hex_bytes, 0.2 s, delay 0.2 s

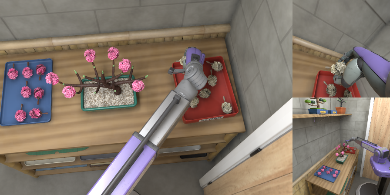R 170 1120 651, -9 95 31, 25 -28 93, 40, tips 15 17 122, 24 72 123, 6 72 123, -8 28 64, -17 31 56. Base. Camera 2053, 0 92 39, 100 0 0

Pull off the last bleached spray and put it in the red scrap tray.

55B73B8D776E826942BB6800800800800800800800800800800800800800800800800800800
